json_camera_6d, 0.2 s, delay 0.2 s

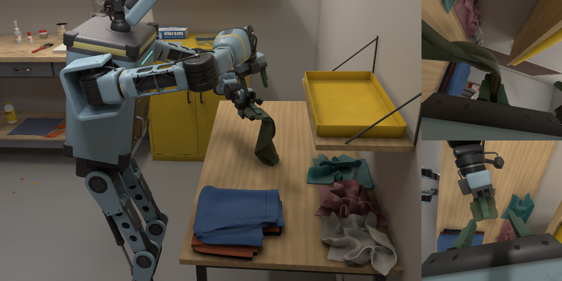R 168 -193 1669, 28 81 51, 88 -43 20, 70. L 178 -96 1699, 38 52 -77, 8 -85 -53, 8. Base. Camera 1717, -4 -89 -45
{"right": {"position": [0.168, -0.193, 1.669], "rotation": [-0.380, -0.397, 0.835, 0.882, -0.429, 0.197], "gripper": 0.070}, "left": {"position": [0.178, -0.096, 1.699], "rotation": [0.920, -0.141, 0.366, 0.080, -0.845, -0.528], "gripper": 0.008}, "base": [0.000, 0.000, 0.000]}

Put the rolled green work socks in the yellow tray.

{"right": {"position": [0.168, -0.192, 1.669], "rotation": [-0.380, -0.398, 0.835, 0.882, -0.427, 0.198], "gripper": 0.070}, "left": {"position": [0.179, -0.095, 1.700], "rotation": [0.726, -0.680, -0.101, -0.574, -0.518, -0.634], "gripper": 0.004}, "base": [0.000, 0.000, 0.000]}
